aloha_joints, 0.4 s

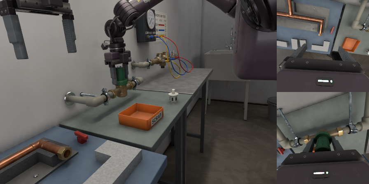R joints 127 -6 -142 76 -41 48 -169, 561 -4 117, 0 0 -100, -24 -97 0, 57. L joints -25 144 25 88 -79 47 118, 495 364 270, 0 0 -100, 0 -100 0, 110. Torso joints 658. Base. Camera 164 627 278, 43 -86 -28, -90 -43 -7
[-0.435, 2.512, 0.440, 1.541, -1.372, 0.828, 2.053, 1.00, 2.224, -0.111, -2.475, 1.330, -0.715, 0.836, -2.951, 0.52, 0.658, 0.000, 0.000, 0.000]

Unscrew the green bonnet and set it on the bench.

[-0.435, 2.512, 0.440, 1.541, -1.371, 0.828, 2.054, 1.00, 2.231, -0.117, -2.486, 1.330, -0.704, 0.846, -2.981, 0.39, 0.658, 0.000, 0.000, 0.000]
